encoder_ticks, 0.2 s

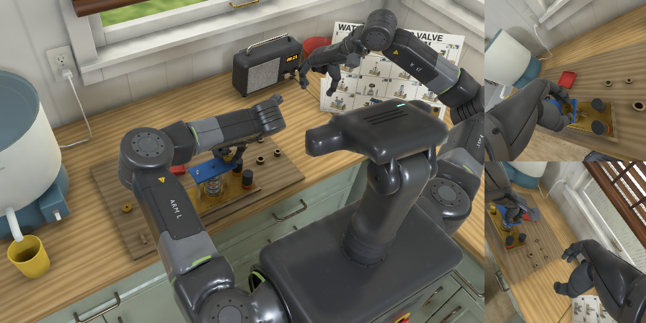R joints 91 67 -63 106 -88 79 -172, 458 -293 301, 0 -1 -100, 85 52 0, 52, tips 15 13 124, 24 80 125, 6 81 125, -10 40 66, -22 39 60. L joints 99 3 -101 91 -113 98 -60, 470 -38 152, -1 0 -100, -84 -54 1, 20, tips 15 -29 124, 24 -63 125, 6 -65 125, -10 -41 57, -22 -41 52. Torso joints 355. Base. Camera -178 337 994, 55 -36 -75, -50 -87 5
3079,2811,1326,3256,1044,2950,95,52,15,13,124,24,80,125,6,81,125,-10,40,66,-22,39,60,3175,2077,900,3081,768,3163,1367,20,15,-29,124,24,-63,125,6,-65,125,-10,-41,57,-22,-41,52,355,0,0,2048

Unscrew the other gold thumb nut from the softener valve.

3079,2811,1326,3258,1044,2950,96,52,15,14,124,24,80,126,6,80,125,-10,40,66,-21,39,60,3148,1986,916,2910,858,3310,1580,5,16,-47,118,22,-54,123,6,-56,122,-10,-42,56,-22,-42,51,355,0,0,2048
